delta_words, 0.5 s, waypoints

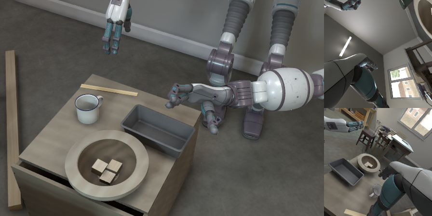R -106 834 1149, 0 100 0, -31 0 -95, 119, tips 21 -14 152, 30 130 154, 6 130 155. L 124 795 754, -26 -22 -94, 86 39 -33, 119, tips 21 14 152, 30 -130 154, 6 -130 154. Camera 1483, 4 71 70, 100 -5 0

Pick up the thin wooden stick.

R right 0 L left 21 down 14 away 62 tipaway 23 cw 16 tipleft 22t500500500
